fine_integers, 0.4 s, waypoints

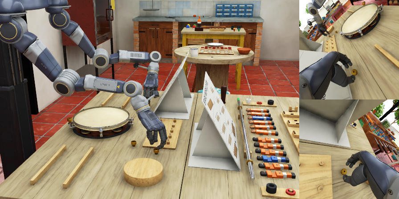R 663 -228 47, 0 0 -100, 82 -57 0, 32, tips 15 23 125, 24 70 126, 6 70 125, -10 40 66, -22 39 60. L 526 297 47, 0 0 -100, 0 100 0, 31, tips 15 -24 124, 24 -70 125, 6 -70 125, -10 -41 66, -21 -39 60. Base. Camera 873 -1410 654, -18 93 -33, 98 19 -1
66258,-22840,4750,-27857,-14495,-18,3159,1519,2328,12469,2406,6978,12557,644,6996,12537,-979,4015,6603,-2168,3904,5986,52608,29686,4725,50,-31397,66,3143,1471,-2366,12429,2385,-7004,12521,575,-7014,12542,-990,-4062,6637,-2146,-3942,5974,0,0,0

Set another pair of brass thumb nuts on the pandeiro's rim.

66302,-22831,2314,-27854,-14494,-8,3119,1507,2336,12467,2403,6925,12555,647,7033,12537,-984,4018,6617,-2129,3910,6007,52610,29695,2304,46,-31396,48,3175,1490,-2375,12428,2385,-7057,12523,573,-7020,12539,-993,-4058,6584,-2105,-3947,5945,5,5,2
